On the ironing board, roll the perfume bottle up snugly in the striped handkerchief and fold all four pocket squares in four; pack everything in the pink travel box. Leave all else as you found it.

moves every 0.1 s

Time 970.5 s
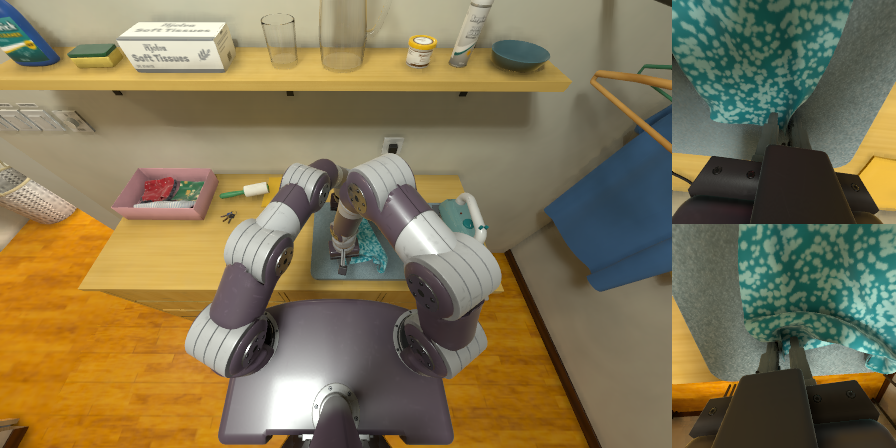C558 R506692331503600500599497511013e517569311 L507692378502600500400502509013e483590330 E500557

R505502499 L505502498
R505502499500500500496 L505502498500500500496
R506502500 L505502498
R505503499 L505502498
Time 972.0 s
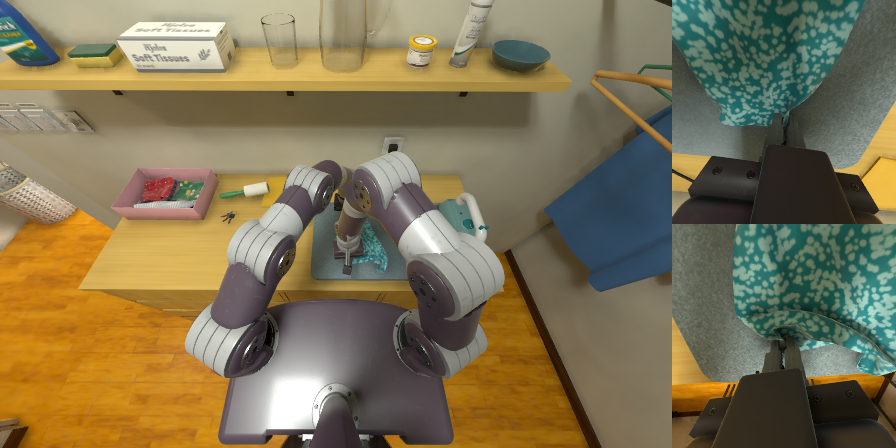C558 R509692331502600500599498511009e519568311 L510692378502600500400502509008e485591329 E500557

L502502498
hold
hold
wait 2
R501499499 L501499499
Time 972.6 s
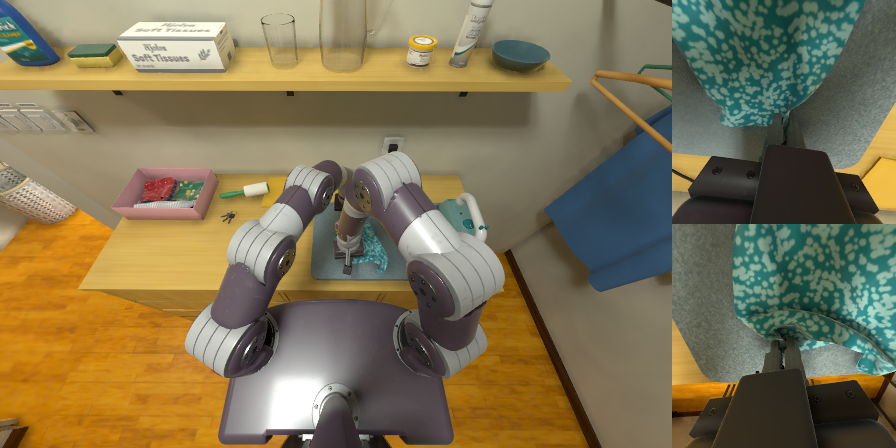C558 R509692331502600500599498511008e519568311 L511692378502600500400502509008e485591329 E500557

hold
R500500500500500500495 L501500500500500500495
L500499499
hold
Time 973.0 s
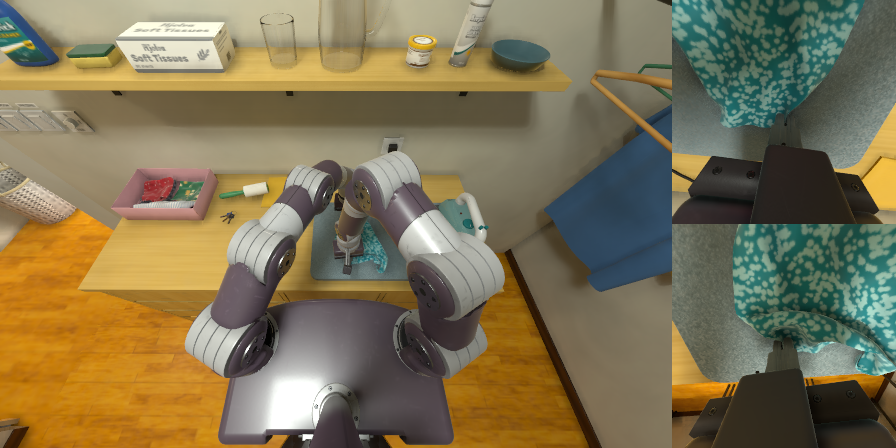C558 R509692331502600500599498511002e519568311 L510692377502600500400502509002e485591329 E500557

hold
hold
R500500499500500500514 L500500499500500500514
R500500499500500500505 L500500499500500500505
hold
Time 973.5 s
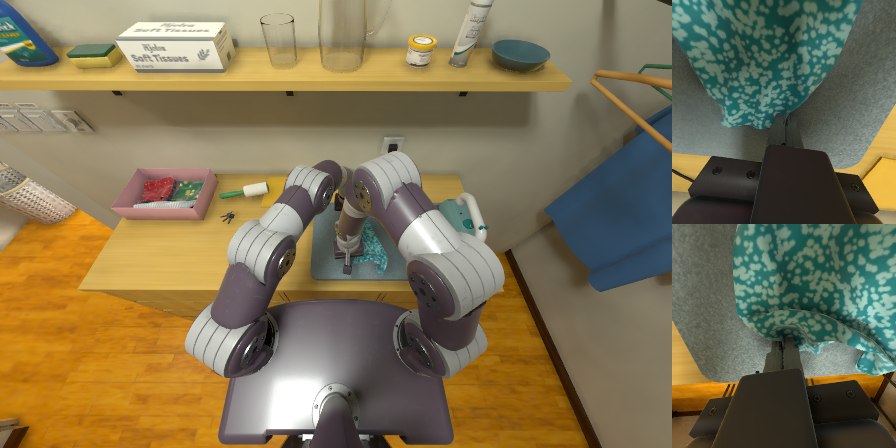C558 R509692331502600500599498511005e519568311 L511692377502600500400502509004e485591329 E500557

hold
R500500499501500500495 L499499499500500500495
hold
hold
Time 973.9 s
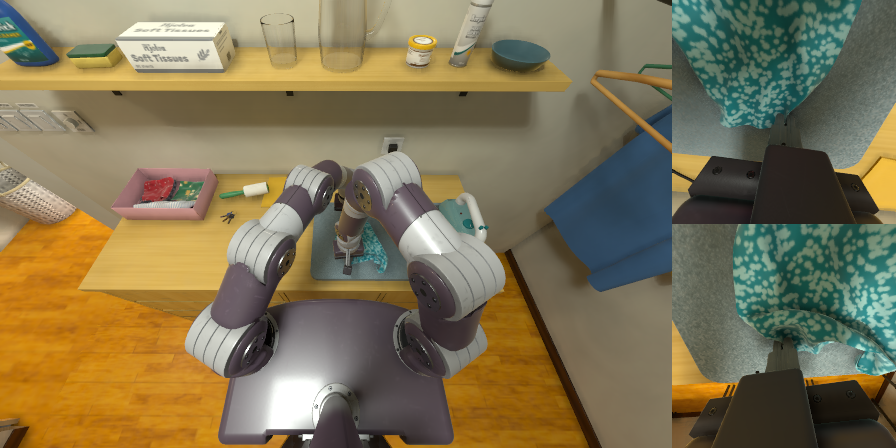C558 R509692331502600501599497511002e519568311 L510692377502600500400502509002e485591329 E500557

hold
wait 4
R500492498499500501500 L500492499
R501484498 L499484499500499501500
R501480498500499501500 L498479499
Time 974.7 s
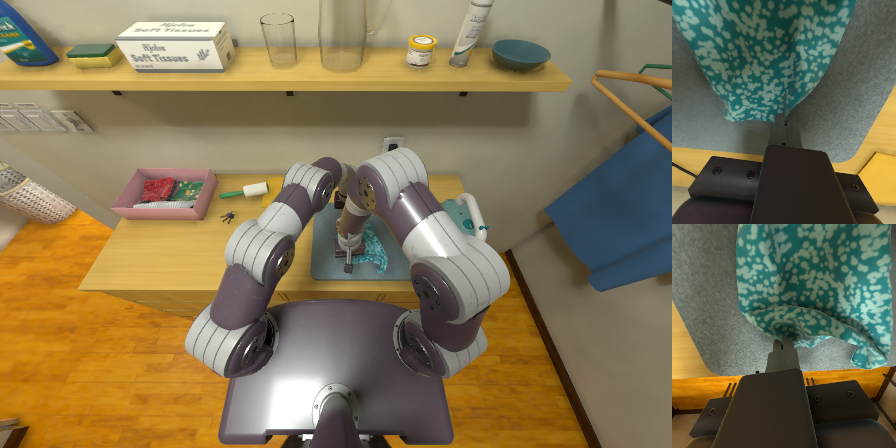C558 R509687330501600500599499512002e520565309 L510688377502600500400502508002e484589328 E500557

R502480498500498501500 L497479499500499501500
R502480499499495501500 L495479499500495501500
R503480499499492500500 L493479499500491501500
R505480499500490500500 L491480498500488500500
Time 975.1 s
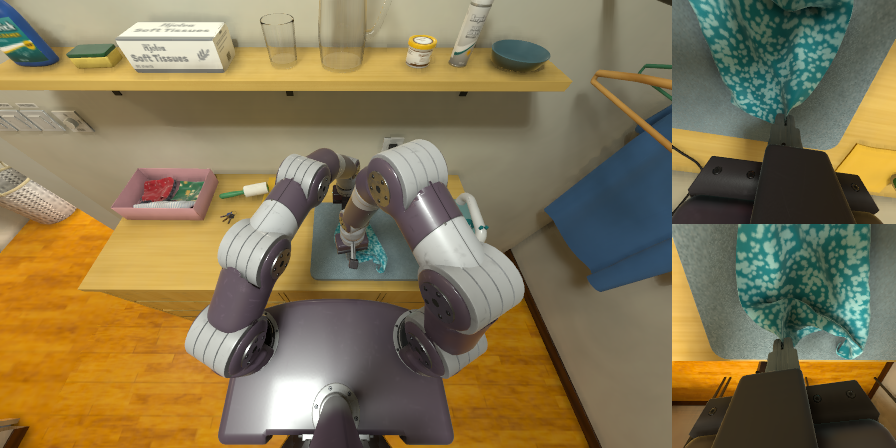C558 R511679330500600500598500520002e523559306 L508679377501600500400501499002e483582327 E500557

R506480499500489500500 L489480497500487500500
R507481499500489500500 L487481497500488500500
R508481499500489499500 L485481496499488501500
R508481499500490499500 L484481496499488501500
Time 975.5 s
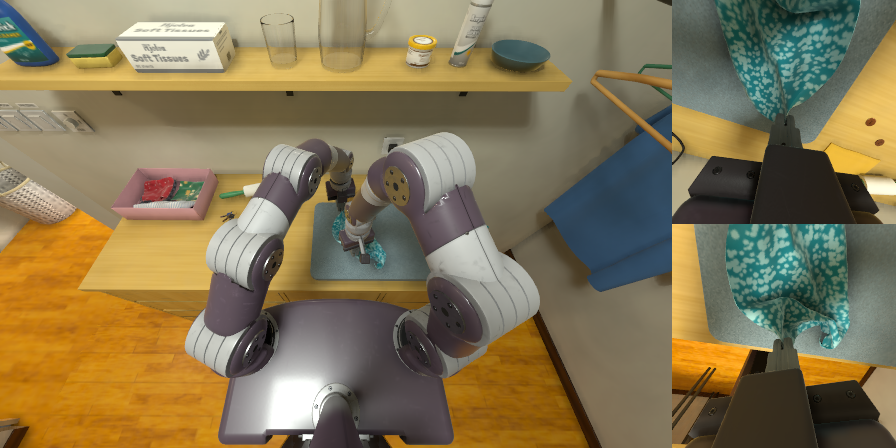C558 R514671330500600500593500536002e527553301 L502671376501600500402501481002e479575325 E500557

R507482499500490500500 L484481496500488500500
R507482499500489500500 L484481495500488500500
R507482499500489499500 L485481494499487500500
R507482500500489499500 L485482494499487500500
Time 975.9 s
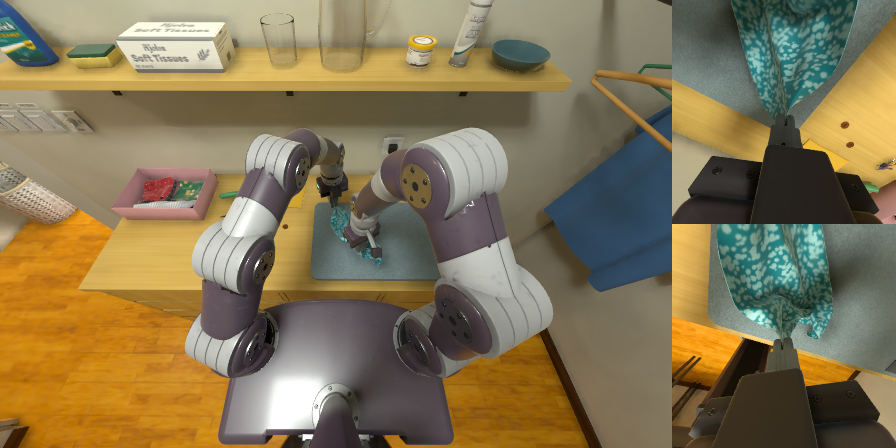C558 R517663330500600500586500551002e531548296 L496663375501600500407501462002e475567322 E500557

R506482500499488500500 L486482494500486500500
R506482501499487500500 L485482492500486501500
R507482502500488499500 L485482491499486501500
R507483504500488499500 L486482490499486500500
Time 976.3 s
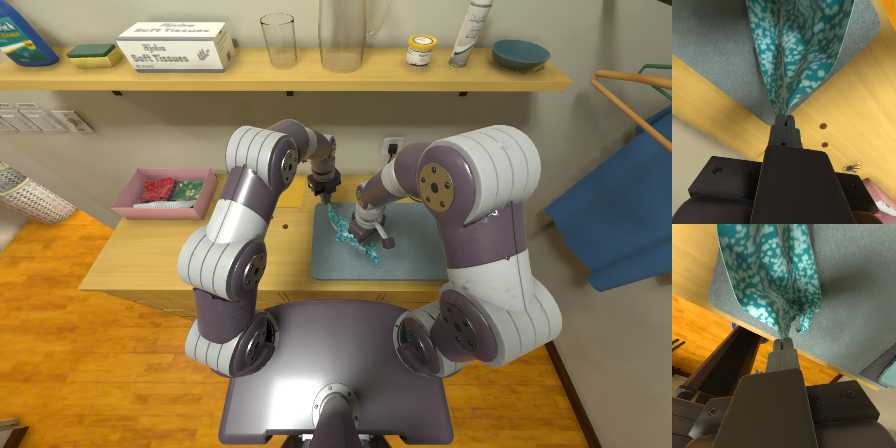C558 R520656331500600500576500566002e534544292 L489656372501600500417501444002e471561318 E500557

R506483505500488500500 L486483489500486500500
R505483505500487500500 L485483488500485500500
R505483505500487500500 L485483488499485500500
R505483505500488499500 L486483487499486501500
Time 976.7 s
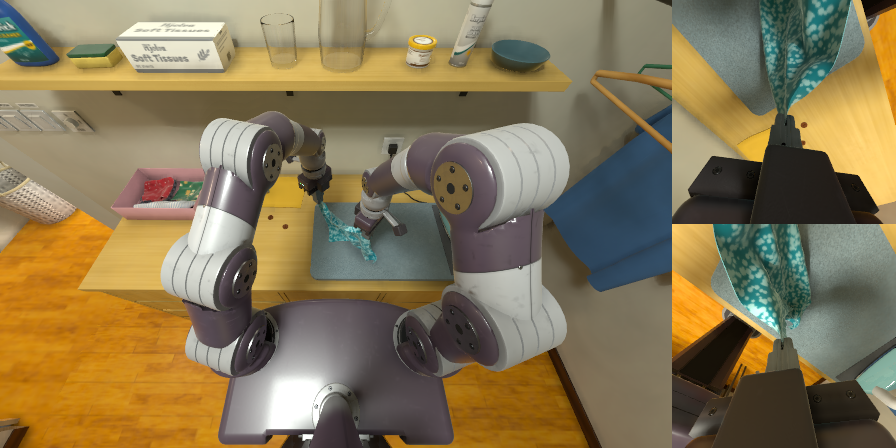C558 R522649334500600499562501579002e537541289 L483649367501600500431501427002e466554312 E500557

R504484506500488499500 L487484487499486501500
R503484506500487500500 L488484487499486500500
R502485506500488500500 L489485487499486500500
R501485506500488500500 L489485487500485500500
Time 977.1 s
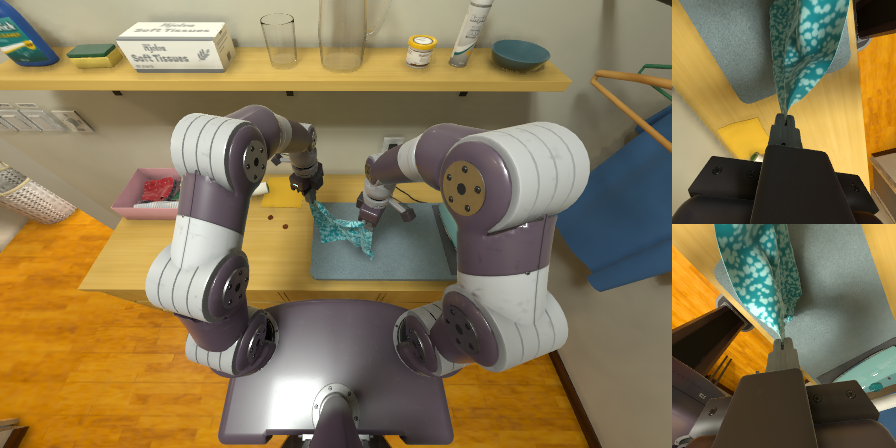C558 R523642337500600499546501589002e538539287 L478642362501600500448501414002e463549306 E500557

R500486506500487500500 L490485487500485500500
R500486507500487500500 L491485486499486500500
R500486508500487500500 L492486486499486501500
R500486509500487500500 L492486485499485501500
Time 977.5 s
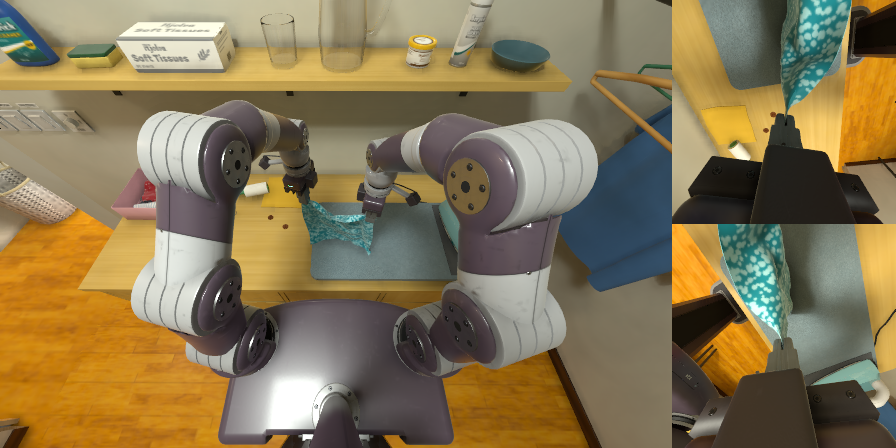C558 R523636341500600499528501596002e539539287 L475636357501600500468500405002e460544300 E500557

R500487509500487500500 L492486485500485500500
R499487509501487500500 L492487484500485500500
R499487509501488499500 L493488483499486500500
R500488509500488499500 L494488483499486500500
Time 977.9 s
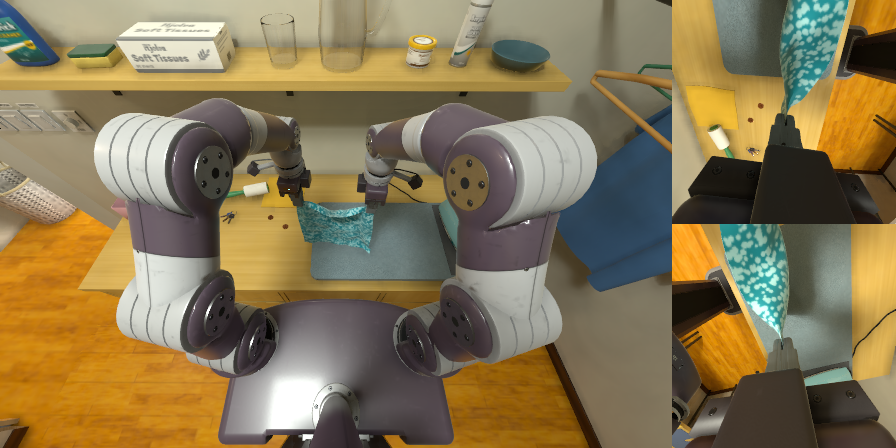C558 R523631345500600500509500600002e539538288 L471631350501600500490500401002e458540292 E500557

R500489510500488500500 L495488484499486500500
R500493506500492500500 L497492490499491500500
L499497496
hold
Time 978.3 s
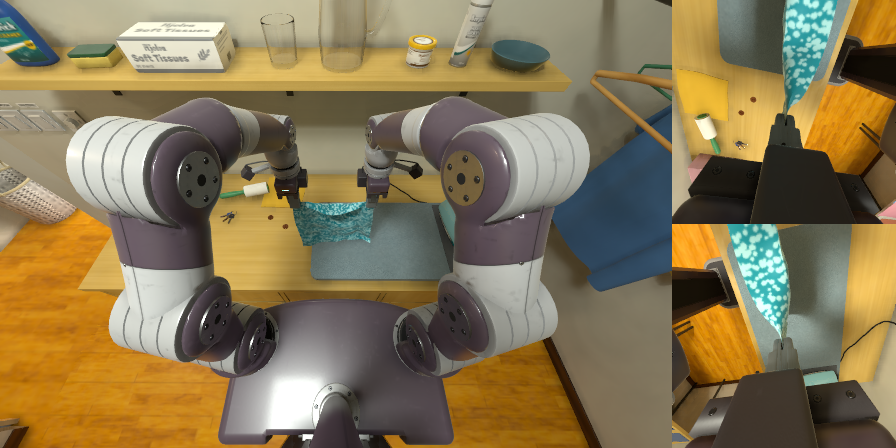C558 R523629347500600499500501600002e539538289 L470629347501600499500499400002e457538288 E500557

hold
hold
hold
hold
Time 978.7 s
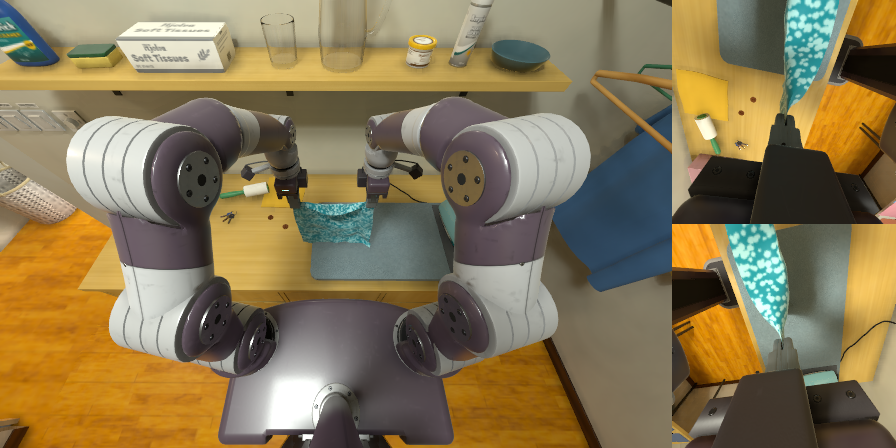C558 R523629347500600499500501600002e539538289 L470629347501600499500499400002e457538288 E500557

hold
hold
hold
R500499499
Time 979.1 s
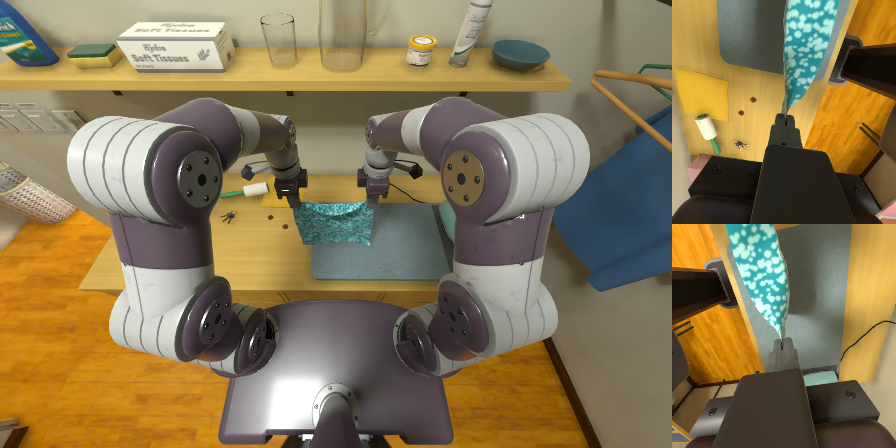C558 R523629347500600499500501600002e539538289 L470629347501600499500499400002e457538288 E500557

hold
hold
hold
hold
